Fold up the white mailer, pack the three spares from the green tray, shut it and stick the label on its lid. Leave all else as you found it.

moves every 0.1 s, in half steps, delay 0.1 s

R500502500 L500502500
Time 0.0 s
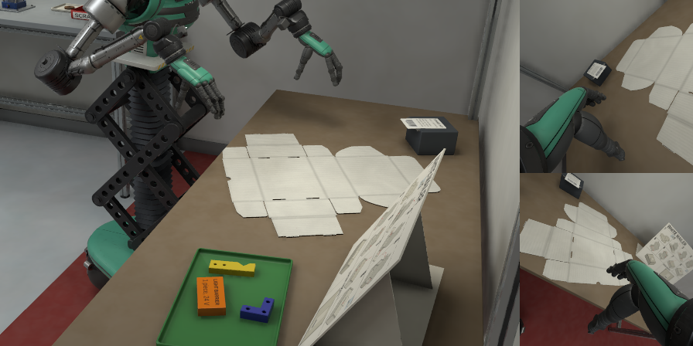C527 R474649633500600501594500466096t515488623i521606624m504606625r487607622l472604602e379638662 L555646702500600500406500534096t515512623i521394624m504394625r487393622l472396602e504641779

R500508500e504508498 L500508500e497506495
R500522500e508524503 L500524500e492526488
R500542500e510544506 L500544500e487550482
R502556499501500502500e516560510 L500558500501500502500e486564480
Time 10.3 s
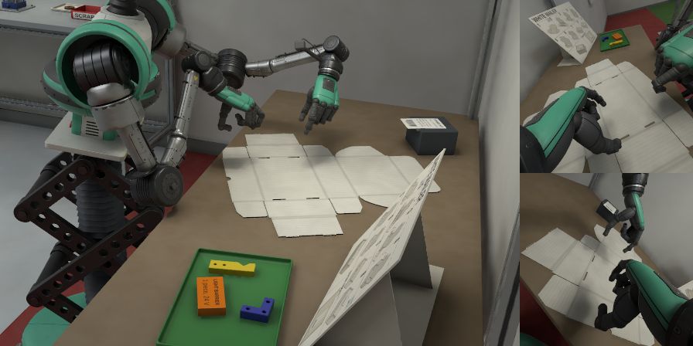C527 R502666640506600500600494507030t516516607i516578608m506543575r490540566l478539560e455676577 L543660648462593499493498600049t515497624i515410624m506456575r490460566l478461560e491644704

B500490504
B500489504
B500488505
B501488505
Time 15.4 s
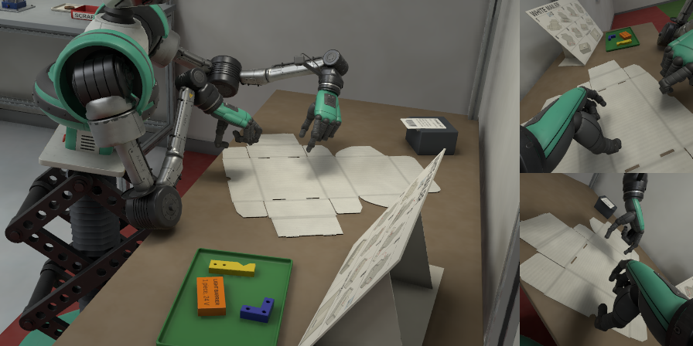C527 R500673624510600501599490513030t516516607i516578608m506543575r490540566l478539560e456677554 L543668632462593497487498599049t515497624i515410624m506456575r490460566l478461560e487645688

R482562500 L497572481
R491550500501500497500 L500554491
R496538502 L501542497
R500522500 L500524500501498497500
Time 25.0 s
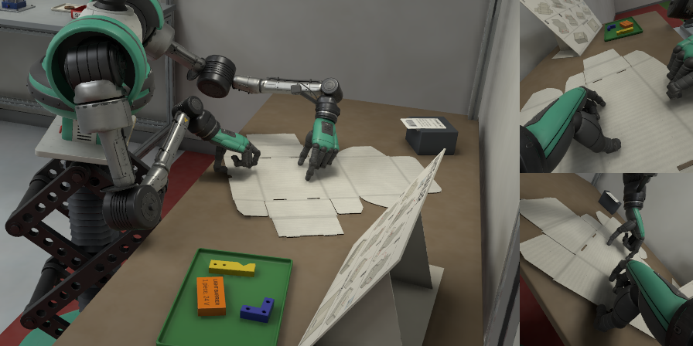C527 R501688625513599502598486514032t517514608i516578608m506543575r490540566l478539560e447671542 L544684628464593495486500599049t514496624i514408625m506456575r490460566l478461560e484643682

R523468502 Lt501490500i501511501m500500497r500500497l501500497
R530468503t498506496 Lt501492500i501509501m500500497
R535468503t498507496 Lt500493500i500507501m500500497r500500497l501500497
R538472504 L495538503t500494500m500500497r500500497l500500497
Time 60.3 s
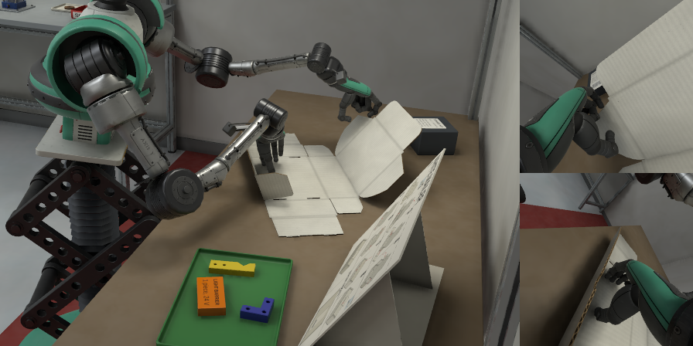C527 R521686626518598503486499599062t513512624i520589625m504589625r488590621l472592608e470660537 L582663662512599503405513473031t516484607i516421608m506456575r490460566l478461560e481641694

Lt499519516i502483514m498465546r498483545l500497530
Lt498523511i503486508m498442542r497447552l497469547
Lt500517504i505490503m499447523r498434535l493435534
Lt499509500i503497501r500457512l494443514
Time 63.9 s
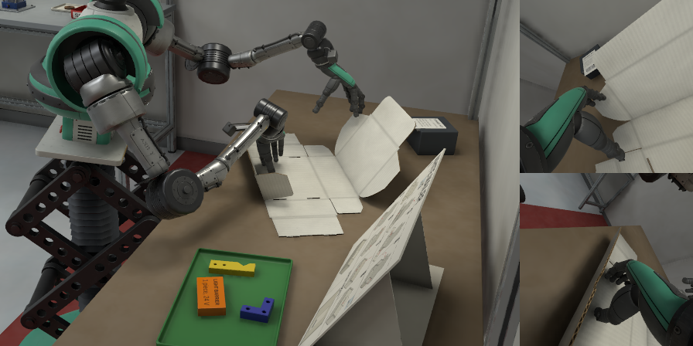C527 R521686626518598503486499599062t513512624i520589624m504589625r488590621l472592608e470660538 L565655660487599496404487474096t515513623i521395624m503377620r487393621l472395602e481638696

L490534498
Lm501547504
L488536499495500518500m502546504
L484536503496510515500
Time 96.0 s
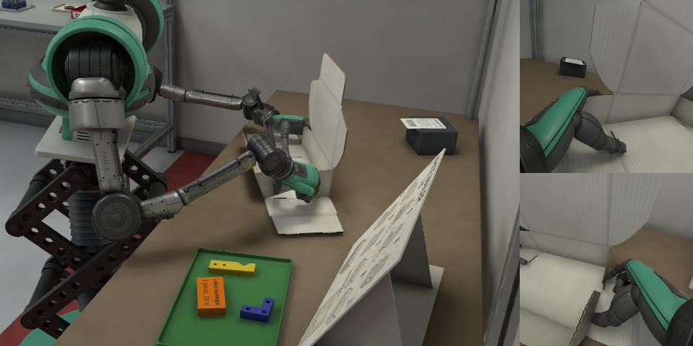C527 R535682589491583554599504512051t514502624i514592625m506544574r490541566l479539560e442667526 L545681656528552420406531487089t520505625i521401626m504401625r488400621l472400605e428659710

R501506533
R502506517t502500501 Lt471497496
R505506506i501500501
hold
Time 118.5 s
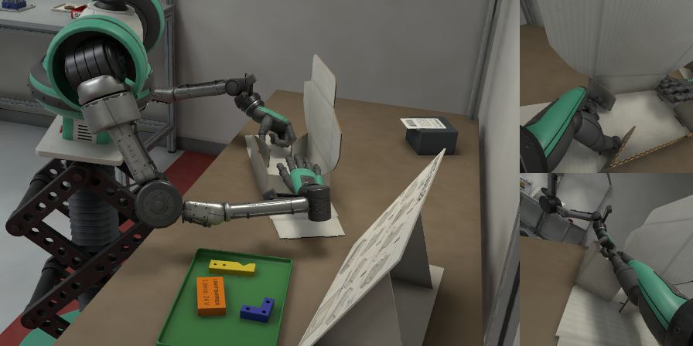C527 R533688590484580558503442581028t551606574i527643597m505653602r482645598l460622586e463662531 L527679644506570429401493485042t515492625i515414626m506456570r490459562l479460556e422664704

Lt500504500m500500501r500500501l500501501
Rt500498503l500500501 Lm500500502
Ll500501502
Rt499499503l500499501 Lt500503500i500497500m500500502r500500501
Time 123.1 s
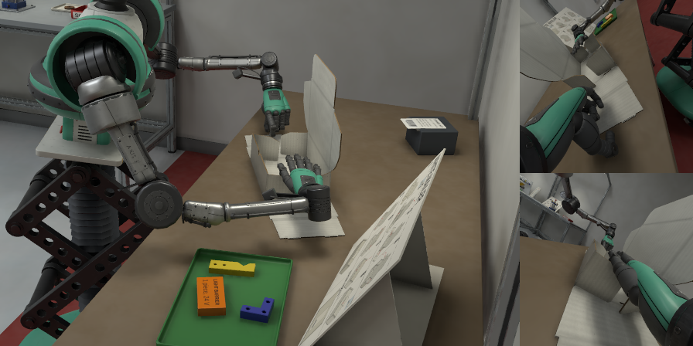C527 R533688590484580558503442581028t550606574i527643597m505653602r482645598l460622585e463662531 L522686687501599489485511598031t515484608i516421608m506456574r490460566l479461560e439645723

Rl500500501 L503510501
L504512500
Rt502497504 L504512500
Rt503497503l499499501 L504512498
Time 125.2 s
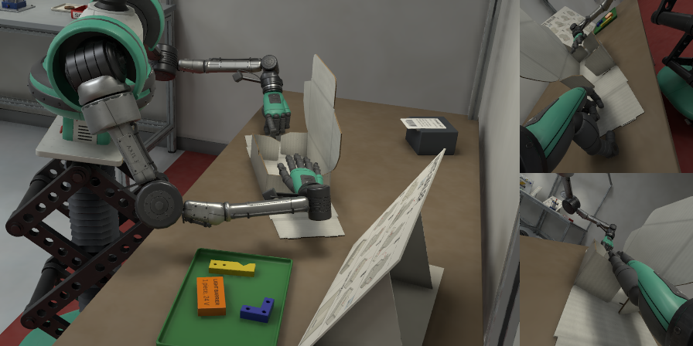C527 R533688590485580557502442582028t551605574i527643597m505653602r482645598l460624584e463662531 L522688685501599489485511598031t516485607i516421608m506456574r490460566l479461560e440646722

Rl498502495 L505504493
R496530502l499502494 L505504493
Rl500498500 L503504501t499499500
Rl500499501
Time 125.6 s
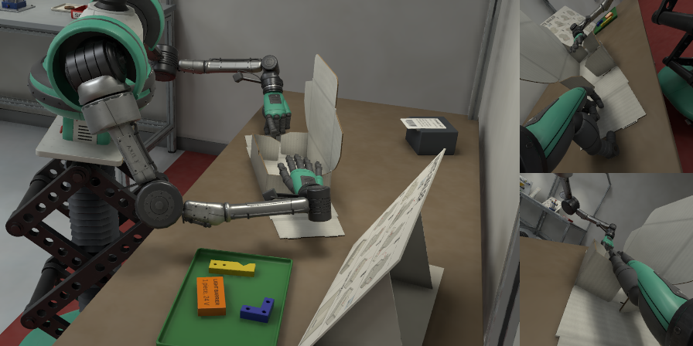C527 R533688590484580558503442582027t550606573i527643597m505653602r482645598l458627577e463662531 L522688684501599490485510598032t517486607i516421608m506456574r490460566l479461560e440647722

Rl501498503 Lt498498499
Rl501499503 Lt499499500
Rt500498504
Rl500499503
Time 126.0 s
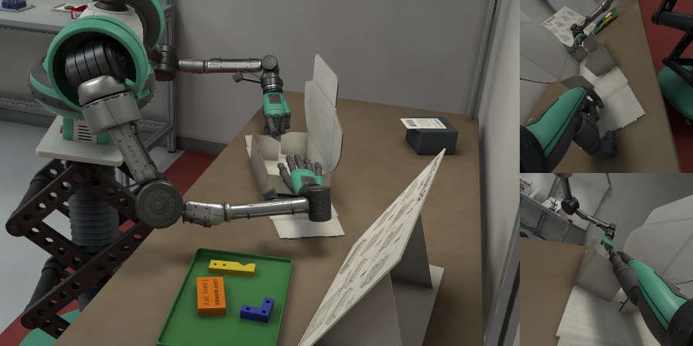C527 R533688590483580558503442582027t550606573i527643597m505653602r482645598l460625580e463662531 L522688684501599489485511598031t516485607i516421608m506456574r490460566l479461560e440646722

Rl500498503
R497530504t500497504l500498503 L505506497
Rl500498503 L508508494500502500500t500500499
Rt500497505 L506508490
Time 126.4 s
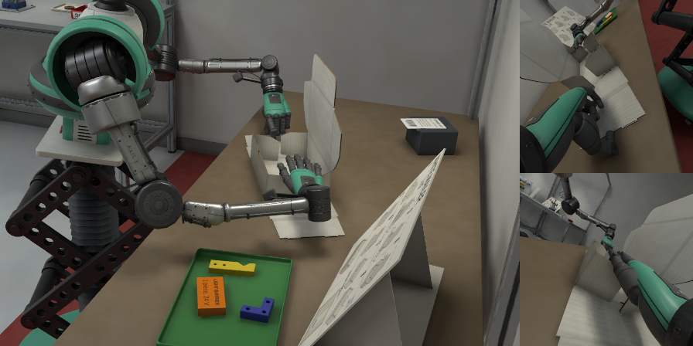C527 R533688590484580558503442581027t550606573i527643597m505653602r482645598l460624582e463662531 L522688684501599489485511598031t516485608i516421608m506456574r490460566l479461560e440646722

Rt500497505l500499503 L505508488t499499499
Lt498498499
Rt500498504l499498502 L505508491
Rl499497503 L505506491t498497499
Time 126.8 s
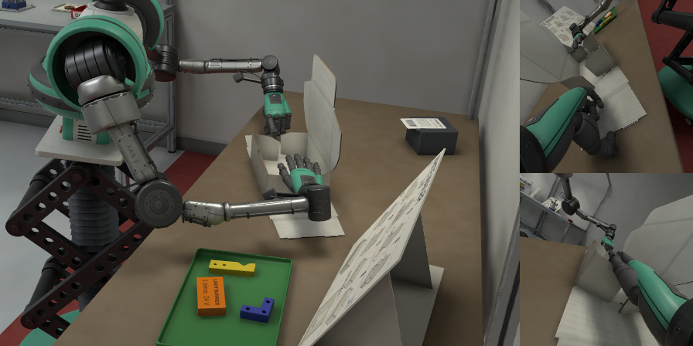C527 R533688590484580558503442581028t549605575i527643597m505653602r482645598l460625583e463662531 L523688684502599490485510598032t517486607i516421608m506456574r490460566l479461560e440647722

Rl500496504 L505504491
Rt500498502l499498501 L505498491t497496499
Rt499499502 L506492490t497496498
Rt499499501l499500498 L505484488
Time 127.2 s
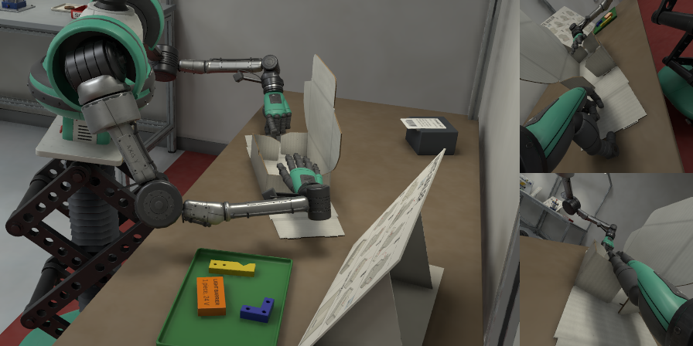C527 R533687590485580558502442581028t550605575i527643597m505653602r482645598l460621587e463662531 L523688683501599490486510598033t516486608i516421608m506456574r490460566l479461560e440647722

Rt499500501l499501498 L505480487t498495497
R496532500l499501497 L506474484
Rl499501497 L507472479
Rl499500497 L507468474t499494497
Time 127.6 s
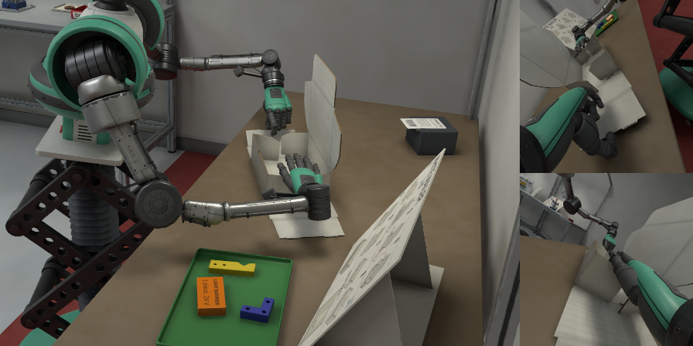C527 R533688590485580558502442581028t549606575i527643597m505653602r482645598l460622587e462662531 L523683683502599490485510598032t515486608i516421608m506456574r490460566l479461560e441646722

Rt500499501l499500497 L507470470
Rl500500497 L507474465t499494497
R499530503l500502496 L508478461
Rt501498503l500501499 L508484458t499495497
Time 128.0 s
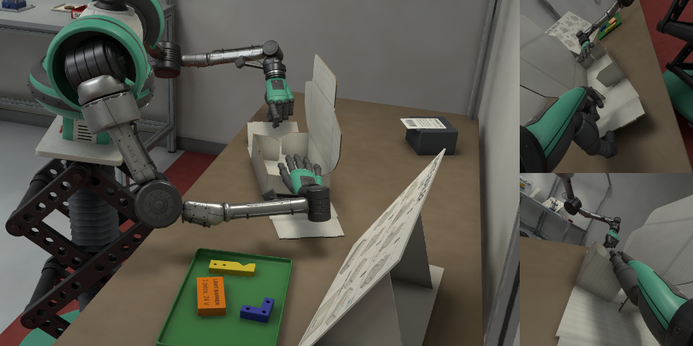C527 R533688590484580558503442581027t548607573i527643597m505653602r482645598l460623583e462662531 L523675679502600490485510598030t515484607i516421608m506456574r490460566l479461560e443644723

R499530503t501498504l500500501 L510488457
R499532503 L509494460
Rt500498504l500499502 L507500465t500501500
Rt500497504l500499502 L506504477t500503500
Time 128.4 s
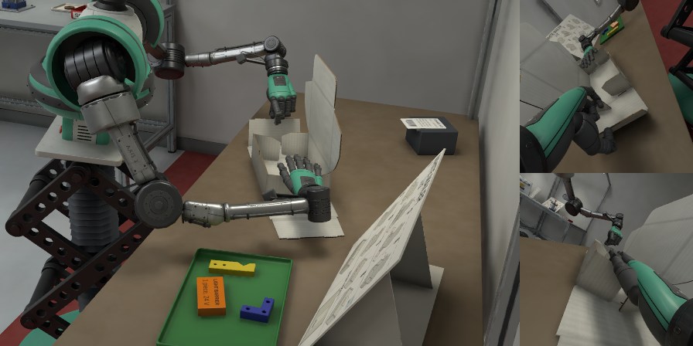C527 R533688590484580558503442581027t550607573i527643597m505653602r482645598l460624582e463662531 L524671672502600490486510598025t515479605i516421608m506456574r490460566l479461560e446645721

Rt500497505l500499503 Lt500504501
R497532504t500497505l500498503 Lt500504501
Rt500498505 Lt501504501
Rt499498504 Lt501504501
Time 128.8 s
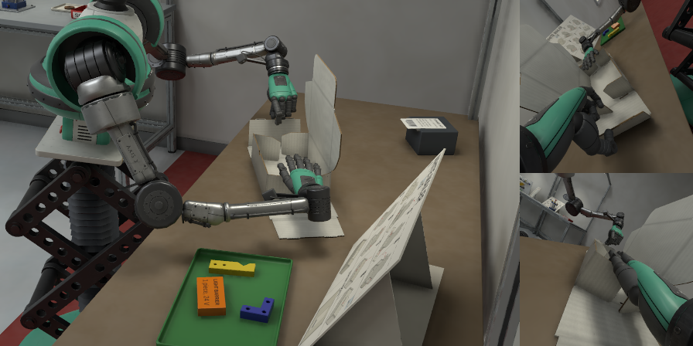C527 R533688590484580558503442581027t550606574i527643597m505653602r482645598l460623584e463662531 L524670670502599490486510598028t515482606i516421608m506456574r490460566l479461560e447645721

Rt500497504l500498502
Rt500497505l500498502 Lt501503500
R499532503t502496505
R497532504t501497505
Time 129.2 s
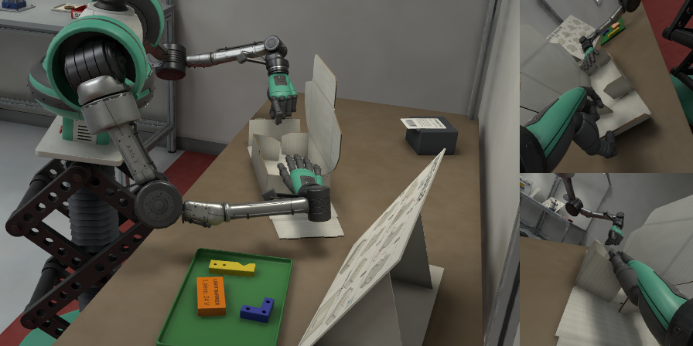C527 R533688590484580558503442581028t551606574i527643597m505653602r482645598l460622585e463662531 L525670670502599490486510598031t515485607i516421608m506456574r490460566l479461560e447645721

Rt502496504
Rt501497504 L504512498
Rt502496504l499500501 L503506505
L501498515t502500500
Rl499499502 L498492528
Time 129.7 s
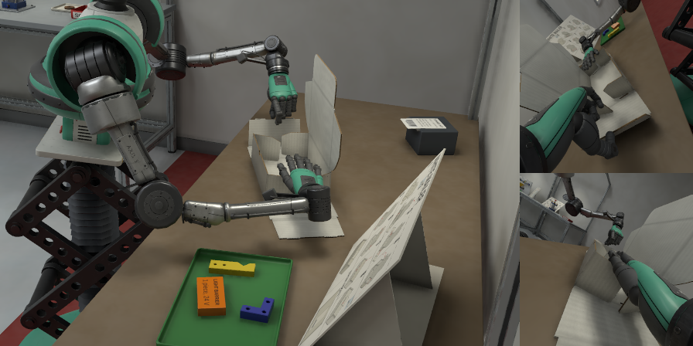C527 R533688590484580558503442581028t550605575i527643597m505653602r482645598l460622585e463662531 L525670671502600490486510598032t515486607i516421608m506456574r490460566l479461560e447645721

R496532502t502497504l499500501 L496492538t500499500
Rt502498503 L495520545
Rt501498503 L496550546
Rt500499502l499500500 L495570549
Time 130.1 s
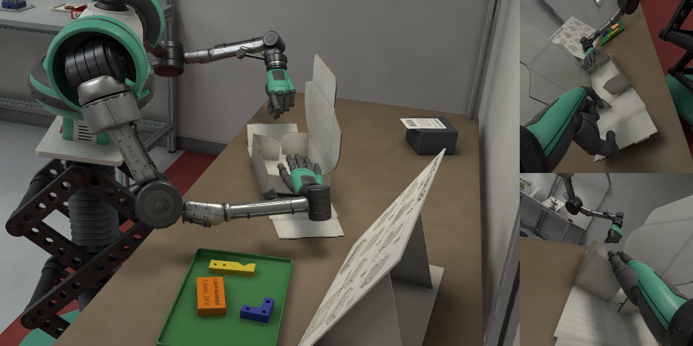C527 R533688590484580558503442581029t550605575i527643597m505653602r482645598l460624584e463662531 L523669677502599490486511598031t516485607i516421608m506456574r490460566l479461560e444643723

Rl499499501 L496572546
Rt500499502 L497560530
L501544511
L504524498
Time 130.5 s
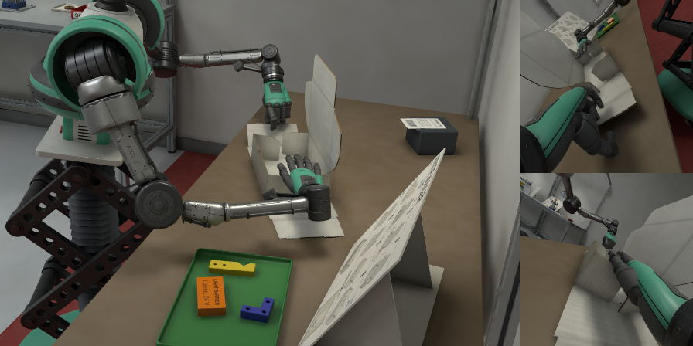C527 R533688590485580558503442581028t550605574i527643597m505653602r482645598l460624584e462662531 L522681686501599489486511598031t516485607i516421608m506456574r490460566l479461560e440645723

Rt501498502
L504506498
hold
Rt501499502l500498502
hold
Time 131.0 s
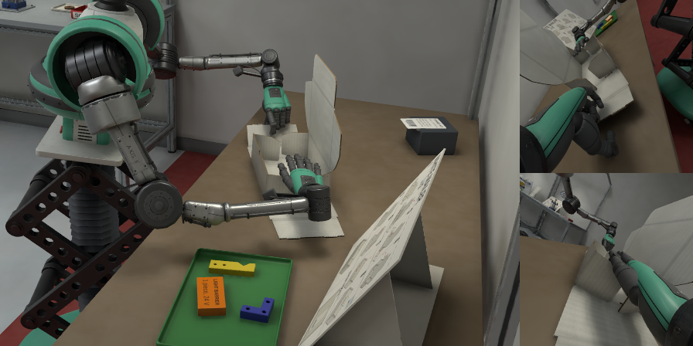C527 R533688590485580558503442581028t549606574i527643597m505653602r482645598l460624584e463662531 L522684686502599489486511598031t516485607i516421608m506456574r490460566l479461560e440645723

Rl500498502 L505504493
Rt501498503l500497503 L506504481
L508504471
L508504467
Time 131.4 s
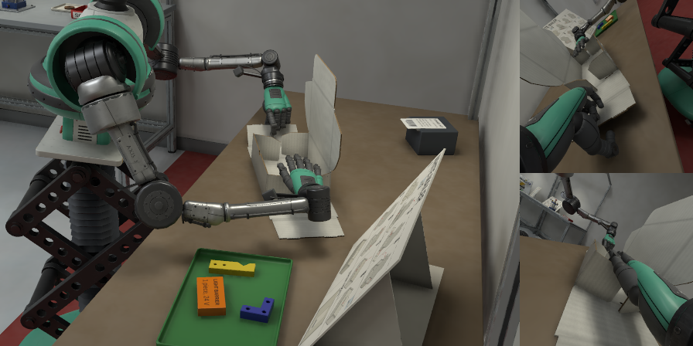C527 R533688590485580558503442581027t550606573i527643597m505653602r482645598l460622585e462662531 L522684683501599489486511598031t516485607i516421608m506456574r490460566l479461560e440646722

Rt500497504l500498502 L509504473
hold
Rl500498502
Rt501498504l500498502
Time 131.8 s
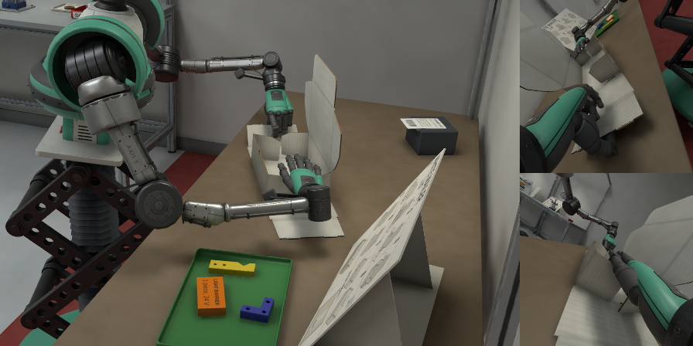C527 R533688590484580558503442581028t549606574i527643597m505653602r482645598l460621587e463662531 L523684679501599489486511598031t516485607i516421608m506456574r490460566l479461560e442647721

Rl500499502 L502504499
Lt500497499i500504500
L504502498502500499500t500495499i500505500
Rl500501500 L504500498501500497500
Rt500498503 L503500496500500496500t501495500i501505500
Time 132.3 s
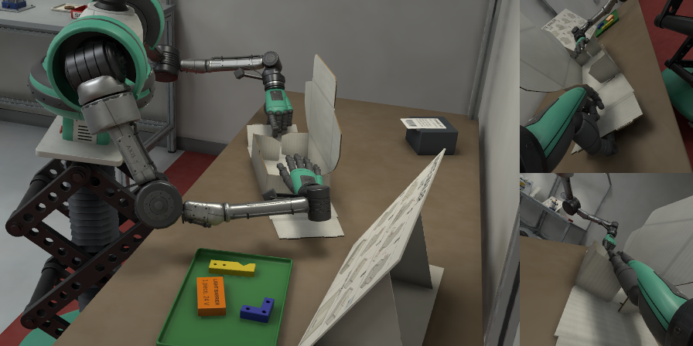C527 R533688590485580558502442581028t551606574i527643597m505653602r482645598l461622587e462662531 L523684679502599490486510598026t516482607i516425608m506456574r490460566l479461560e442647721

Rl499500500 L502498495500500496500i501505500
Rl499500499 L502496495500500496500i501505500
L501496493501500493500t499503500i500505500
Rt502497503l499499500 L500494491500500491500i500505500
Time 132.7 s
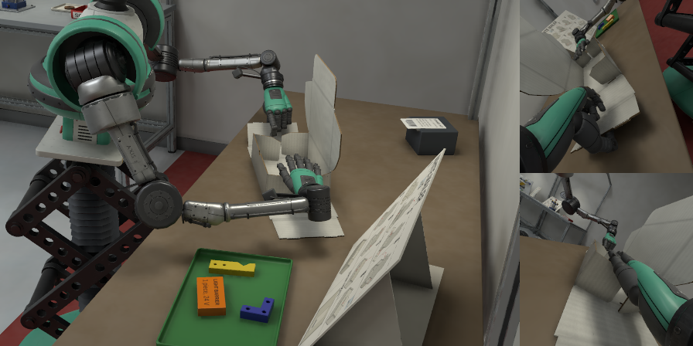C527 R533688590485580558503442581028t551606574i527643597m505653602r482645598l460624584e462662531 L523682678506599490486511598019t517478607i517431608m506456574r490460566l479461560e440647722

Rl499499502 L501492488499498489500i500505500
L502488490500498487500i501505500
Rt501498504 L501488488500498487500i501505500
Rt500498503l500499501 L501486488500498487500i501505500
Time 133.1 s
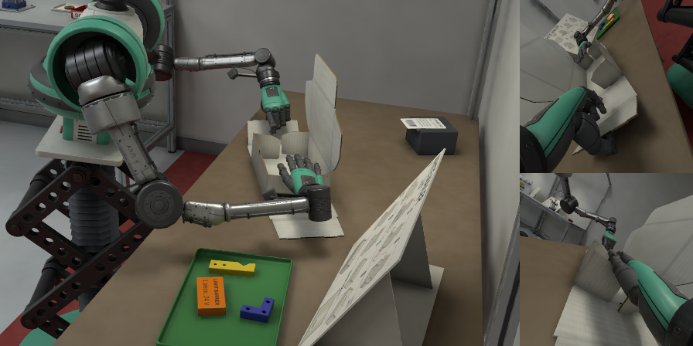C527 R533688590485580558503442581028t551605574i527643597m505653602r482645598l460625583e463662531 L523680676514598490486512598020t516482607i518437608m506456574r490460566l479461560e437647722

Rl500498502 L504488489500498487500i500505500
Rt498499502l500497503 L504492494501498488500i500505500
Rt500499502l499498502 L504494494500500491500i500505500
Rl499499501 L505496496499500494500i501505500
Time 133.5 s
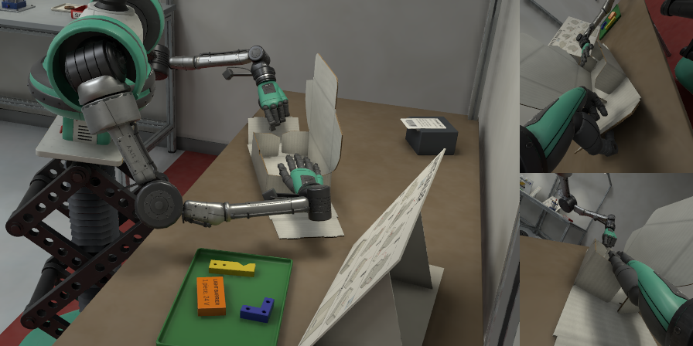C527 R533687590485580558502442581028t549605575i527643597m505653602r482645598l461622586e463662531 L523677675523597491486513598018t516482607i518443608m506456574r490460566l479461560e433646723

L505498496499500494500i501505500
L503500496t500497499i500501499
Rl499500499 L504500498501498497500t501492498i501504496m500500498r500500498l500500498
Rt501499502 Lt502486496i502508493m500500497r500500497
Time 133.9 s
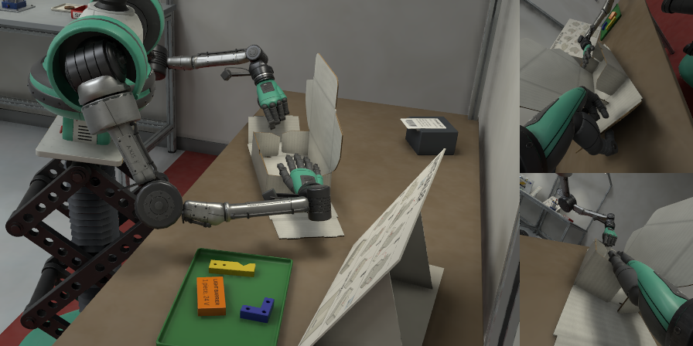C527 R533688590485580558502442581028t550605575i527643597m505653602r482645598l460622586e463662531 L523676674527596490487514598014t516481607i519447608m506457574r490460566l479461560e432647723

Rl500500499 Lt502485495i503511492m500500497l501500497
Rl500500498 Lt501489497i502508496m500500497r500500497l501499497
Rl499501497 Lt501488496i501509497m500500497r500500497
Rt500498502l499501496 Li502511496m500500497r500500497l500500498
